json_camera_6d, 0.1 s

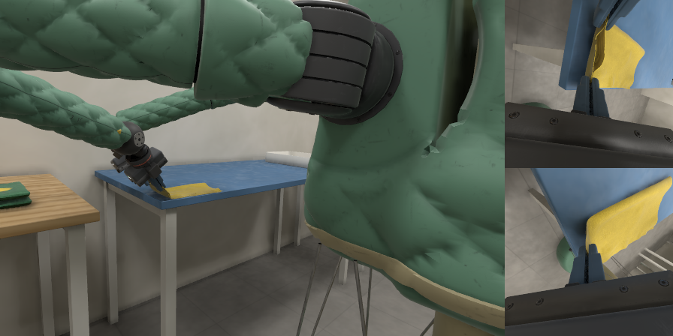R -354 45 962, 52 83 23, 65 -55 53, 2. L -291 57 897, 18 65 74, 58 -68 45, 2. Base. Camera 1040, 4 -99 -14
{"right": {"position": [-0.354, 0.045, 0.962], "rotation": [-0.562, 0.128, 0.817, 0.646, -0.549, 0.530], "gripper": 0.002}, "left": {"position": [-0.291, 0.057, 0.897], "rotation": [-0.791, -0.348, 0.503, 0.583, -0.676, 0.450], "gripper": 0.002}, "base": [0.000, 0.000, 0.000]}

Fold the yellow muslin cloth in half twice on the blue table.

{"right": {"position": [-0.344, 0.031, 0.969], "rotation": [-0.581, 0.149, 0.800, 0.673, -0.464, 0.576], "gripper": 0.003}, "left": {"position": [-0.281, 0.042, 0.904], "rotation": [-0.763, -0.377, 0.525, 0.640, -0.561, 0.525], "gripper": 0.000}, "base": [0.000, 0.000, 0.000]}
